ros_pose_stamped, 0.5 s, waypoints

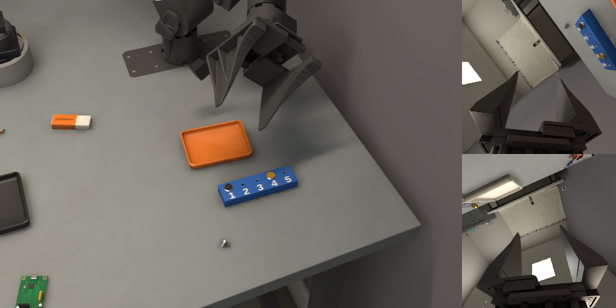R 266 -324 905, 96 22 -16, -19 97 17, 75. L 350 312 912, 92 -37 -14, 20 74 -65, 75. Camera 977 91 1593, -62 20 -76, 32 95 0
right_pose: {position: {x: 0.2664, y: -0.3243, z: 0.9047}, orientation: {x: -0.018, y: 0.761, z: 0.128, w: 0.635}}
right_gripper: {position: 0.0750}
left_pose: {position: {x: 0.3500, y: 0.3122, z: 0.9123}, orientation: {x: -0.124, y: 0.744, z: -0.340, w: 0.561}}
left_gripper: {position: 0.0750}

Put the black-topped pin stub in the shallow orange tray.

left_pose: {position: {x: 0.3521, y: 0.3079, z: 0.9012}, orientation: {x: -0.129, y: 0.771, z: -0.312, w: 0.541}}
left_gripper: {position: 0.0454}
